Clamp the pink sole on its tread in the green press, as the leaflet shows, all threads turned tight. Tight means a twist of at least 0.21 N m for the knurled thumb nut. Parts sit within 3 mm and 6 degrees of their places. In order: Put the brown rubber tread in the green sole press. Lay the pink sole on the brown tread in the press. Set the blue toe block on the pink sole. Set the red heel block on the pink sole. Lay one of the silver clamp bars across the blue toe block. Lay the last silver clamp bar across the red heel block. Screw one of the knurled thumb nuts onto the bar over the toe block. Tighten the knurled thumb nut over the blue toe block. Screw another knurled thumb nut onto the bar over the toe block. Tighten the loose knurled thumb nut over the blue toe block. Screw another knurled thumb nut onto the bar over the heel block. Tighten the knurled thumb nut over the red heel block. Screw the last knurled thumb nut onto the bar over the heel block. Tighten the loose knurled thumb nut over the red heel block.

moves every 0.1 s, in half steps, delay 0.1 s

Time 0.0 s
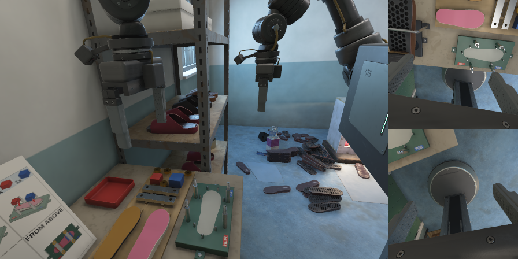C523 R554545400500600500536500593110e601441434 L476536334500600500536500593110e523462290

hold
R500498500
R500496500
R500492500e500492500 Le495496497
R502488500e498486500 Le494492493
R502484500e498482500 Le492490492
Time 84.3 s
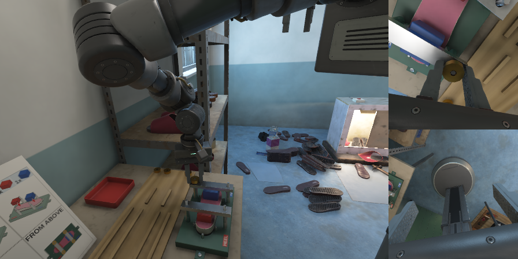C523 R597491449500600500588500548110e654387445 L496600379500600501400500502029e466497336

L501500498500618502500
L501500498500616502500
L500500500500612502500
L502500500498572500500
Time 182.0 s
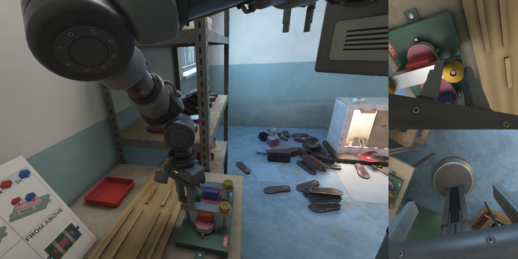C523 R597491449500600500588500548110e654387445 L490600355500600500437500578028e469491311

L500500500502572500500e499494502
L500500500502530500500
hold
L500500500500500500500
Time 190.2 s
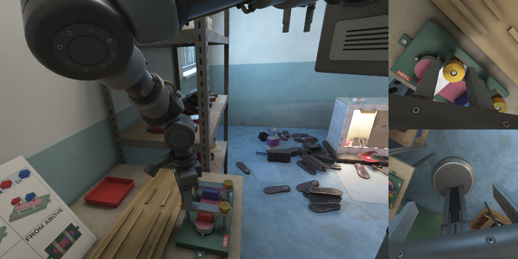C523 R597491449500600500588500548110e654387445 L490600355500600500473500596037e469491311

L497418505500498500500
L488408519500486500500
L475418539500470500500
L467438549500464500500
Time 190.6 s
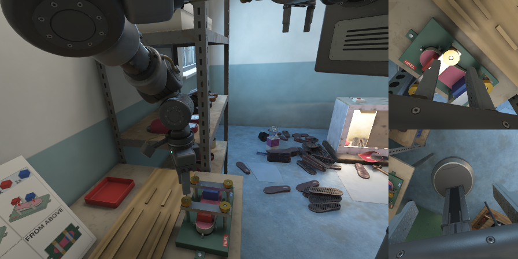C523 R597491448500600500588500548110e654387445 L489585357500600501470499595037e469483308

L472464544500470498500
L481482530500480498500
hold
hold
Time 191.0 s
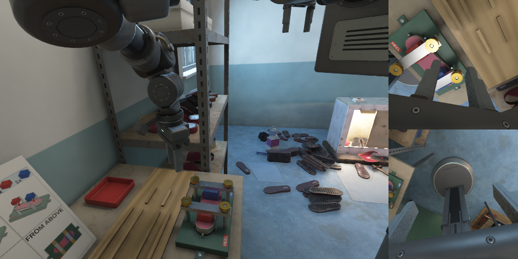C523 R597491449500600500588500548110e654387444 L483576365501600501450500587037e467482311

hold
hold
hold
L500500502
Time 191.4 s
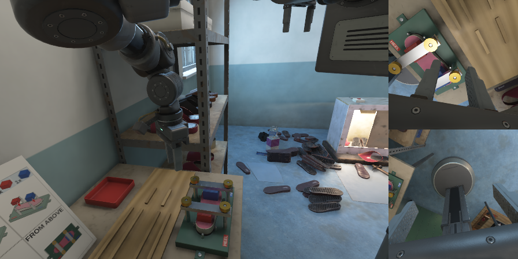C523 R597491448500600500588500548110e654387445 L483575365501600501450500586037e467482312

hold
hold
hold
hold
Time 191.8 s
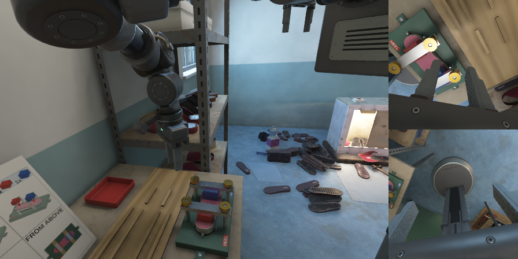C523 R597491449500600500588500548110e654387445 L483575365501600501450500586037e467482312

hold
hold
hold
hold
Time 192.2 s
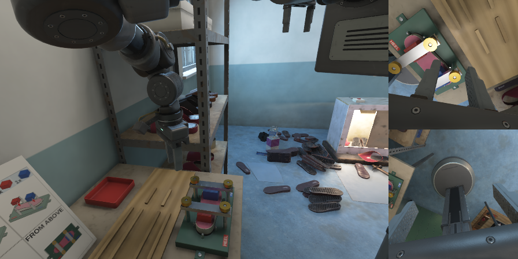C523 R597491449500600500588500548110e654387445 L483575365501600501450500587037e467482312

hold
hold
hold
hold
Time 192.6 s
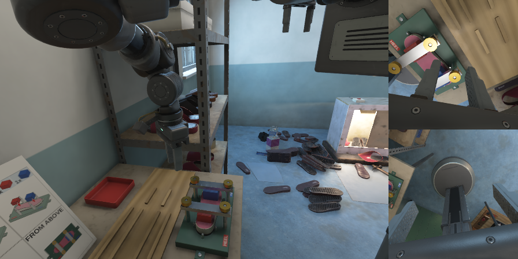C523 R597491449500600500588500548110e654387445 L483575365501600501450500586037e467482312

done
